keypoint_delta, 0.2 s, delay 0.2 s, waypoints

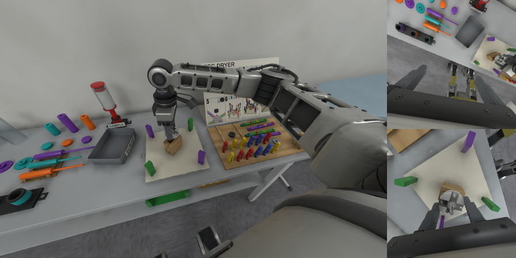R -84 346 340, 0 100 0, -2 0 -100, 54. L -371 47 188, 0 100 0, 91 0 41, 110. Base. Head -24 45. Camera 472, 0 71 71, 100 0 0

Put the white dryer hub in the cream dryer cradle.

R500521500501500490500500510 L500500500 B501500500
